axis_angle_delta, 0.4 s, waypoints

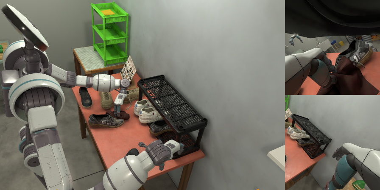R 535 -573 390, 17 7 -98, 93 33 18, 108, tips 21 -6 153, 30 122 155, 6 122 154. L 559 162 75, -21 -30 -93, 53 77 -36, 2, tips 22 -38 153, 32 -62 155, 7 -59 154. Base. Camera -20 -1189 1399, 40 69 -61, 88 -46 7

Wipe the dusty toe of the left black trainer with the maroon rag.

right position: 0.1 -0.1 -0.1; rotation: 0.79 0.59 0.17 0.1; gripper: 10.8; thumb: 0.0 -0.1 0.0; index: 0.0 -0.1 0.0; middle: 0.0 0.0 0.0
left position: -0.7 -0.9 0.3; rotation: -0.46 0.78 -0.42 0.2; gripper: 0.0; thumb: 0.2 -2.5 -0.8; index: -0.3 1.7 -0.8; middle: 0.0 0.6 -0.3
base: 0.0 0.0 0.0
